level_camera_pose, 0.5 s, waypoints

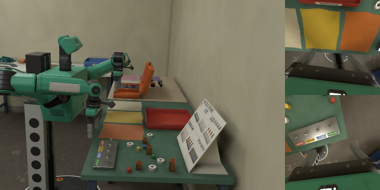R -206 532 1284, 0 100 1, -10 1 -99, 110. L -146 474 1919, 0 100 0, -10 0 -100, 110. Base. Camera 713, 1 26 97, 100 -5 0
R448633571500600501490501401110 L464619730500600500490500400110 B500500500

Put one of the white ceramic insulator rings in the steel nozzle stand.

R456644576503598521445519419110 L464618730500600500490500400110
